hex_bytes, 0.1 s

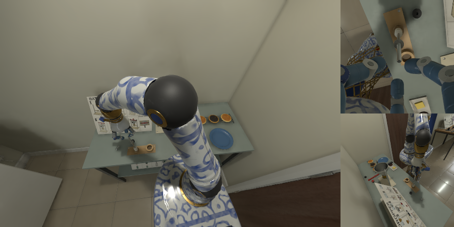R -240 559 301, -1 100 0, 67 1 74, 26, tips 0 -25 146, 17 10 145, -16 10 145. Base. Camera 805, 0 78 63, 100 0 0

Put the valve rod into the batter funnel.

800800800800800800F728007E980A8218128107DF812810800800800
